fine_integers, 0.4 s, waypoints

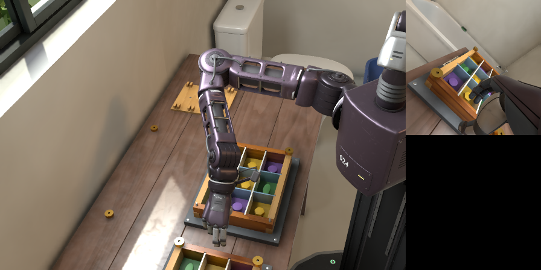R 444 -70 108, 0 1 -100, 66 75 1, 40, tips 12 13 105, 20 66 105, 5 65 105, -8 34 56, -18 33 50. Base. Camera 737 564 1076, -28 -69 -67, -89 44 -7
44411,-6983,10850,11161,29362,123,3956,1212,1319,10459,1971,6558,10494,538,6513,10514,-843,3392,5551,-1809,3276,5013,0,0,0

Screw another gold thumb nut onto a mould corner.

44685,-7280,13633,11425,29293,112,3941,1190,1258,10404,1968,6552,10496,544,6566,10493,-864,3416,5474,-1770,3254,4947,21,4,5
